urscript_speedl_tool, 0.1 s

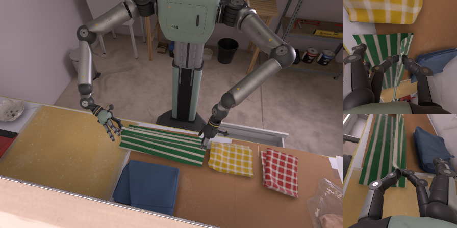R -280 1017 672, 76 52 -38, -18 -40 -90, 0, tips 0 -5 144, 23 78 145, 0 7 148, -23 87 141. L 174 1014 570, -26 93 -25, -21 -30 -93, 0, tips 0 10 146, 23 -78 145, 0 -6 148, -23 -78 145. Base. Camera 1979, 0 79 61, 100 -1 0

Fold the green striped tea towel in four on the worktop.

speedl(in_tool([-0.008, -0.097, 0.016, 0.00, 0.00, 0.00]), a=5) # right
rq_move(254) # right
set_thumb([0.000, 0.000, 0.000]) # right
set_index([0.000, 0.000, 0.000]) # right
set_middle([0.000, 0.000, 0.000]) # right
set_ring([0.000, 0.000, 0.000]) # right
speedl(in_tool([0.007, -0.096, 0.023, 0.08, 0.01, -0.02]), a=5) # left
rq_move(255) # left
set_thumb([0.000, 0.000, 0.000]) # left
set_index([0.000, 0.000, 0.000]) # left
set_middle([0.000, 0.000, 0.000]) # left
set_ring([0.000, 0.000, 0.000]) # left
set_base([0.000, 0.000, 0.00])
